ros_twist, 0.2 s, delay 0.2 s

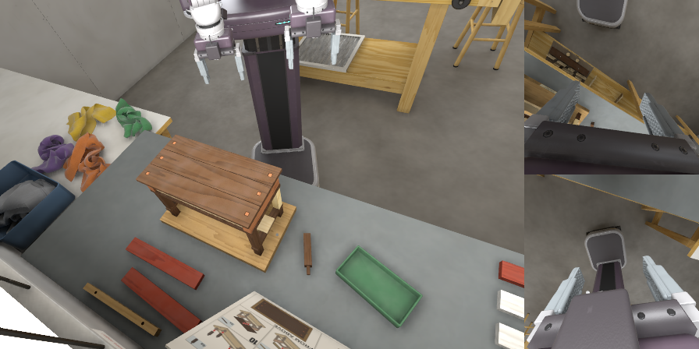R 332 -108 230, 0 0 -100, 0 -100 0, 94. L 389 137 286, 0 0 -100, 0 100 0, 94. Base. Camera 1031 86 680, -59 -13 -79, -3 99 -14

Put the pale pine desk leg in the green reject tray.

right_twist: {linear: {x: 0.002, y: 0.000, z: -0.001}, angular: {x: 0.00, y: 0.00, z: 0.00}}
right_gripper: {position: 0.094}
left_twist: {linear: {x: 0.002, y: 0.000, z: -0.001}, angular: {x: 0.00, y: 0.00, z: 0.00}}
left_gripper: {position: 0.094}
cmd_vel: {linear: {x: 0.118, y: 0.263}, angular: {z: -0.56}}
